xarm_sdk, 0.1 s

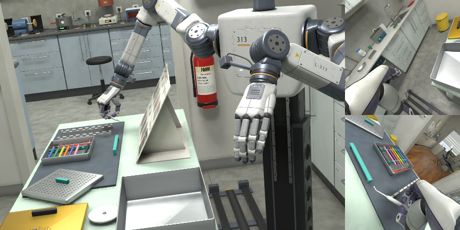R 69 -698 66, -1 0 -100, 89 -46 -1, 0, tips 18 35 106, 19 54 108, 7 44 67, -10 41 60, -22 40 54. L 614 165 248, 0 0 -100, -100 0 0, 96, tips 15 12 123, 21 -106 124, 4 -106 125, -13 -107 122, -28 -104 102. Base. Camera 1487 538 631, -80 -52 -30, -51 85 -11
right.set_servo_cartesian([69.2, -697.7, 66.0, -179.5, 0.0, 62.4])
right.set_gripper_position(0)
right.move_thumb(17.7, 34.8, 106.0)
right.move_index(19.3, 54.0, 107.7)
right.move_middle(6.5, 43.8, 67.4)
right.move_ring(-10.3, 41.1, 59.9)
right.move_little(-21.6, 40.2, 54.4)
left.set_servo_cartesian([614.2, 164.8, 248.0, 180.0, 0.0, -90.0])
left.set_gripper_position(850)
left.move_thumb(15.1, 12.0, 123.1)
left.move_index(21.1, -105.7, 124.2)
left.move_middle(4.0, -106.2, 125.3)
left.move_ring(-12.5, -106.9, 121.5)
left.move_little(-28.1, -104.4, 102.2)
base.move(0.0, 0.0, 0.0)

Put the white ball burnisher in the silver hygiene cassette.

right.set_servo_cartesian([83.8, -695.7, 65.8, -180.0, -0.2, 71.9])
right.set_gripper_position(2)
right.move_thumb(17.7, 36.7, 105.0)
right.move_index(18.9, 51.5, 106.2)
right.move_middle(6.4, 43.8, 66.8)
right.move_ring(-10.5, 41.3, 59.9)
right.move_little(-21.1, 40.9, 54.0)
base.move(0.1, 0.0, 0.0)
